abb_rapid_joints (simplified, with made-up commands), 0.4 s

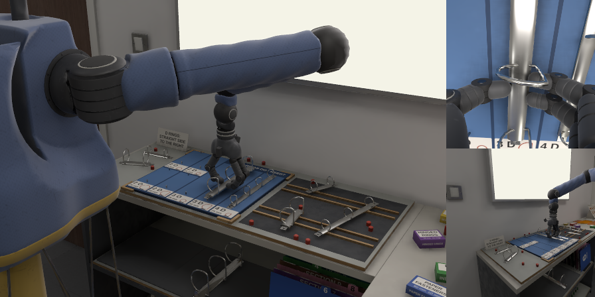R joints 98 40 -117 119 -67 -6 -103, 640 -189 815, 2 1 -100, 0 -100 -1, 20, tips 0 -24 158, 15 19 160, -15 19 160. Torso joints 686. Base. Camera -735 -1113 1599, 77 52 -36, 56 -83 -1
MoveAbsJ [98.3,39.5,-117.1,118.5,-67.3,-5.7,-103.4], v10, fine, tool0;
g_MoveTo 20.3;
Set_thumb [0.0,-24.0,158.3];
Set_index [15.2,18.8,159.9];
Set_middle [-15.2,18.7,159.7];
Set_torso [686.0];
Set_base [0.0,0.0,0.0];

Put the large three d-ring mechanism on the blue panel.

MoveAbsJ [97.4,39.4,-117.3,118.1,-66.8,-6.6,-103.8], v30, fine, tool0;
g_MoveTo 5.9;
Set_thumb [0.0,-21.0,156.5];
Set_index [15.2,16.4,158.9];
Set_middle [-15.2,16.4,158.9];
Set_base [0.0,-0.1,0.0];
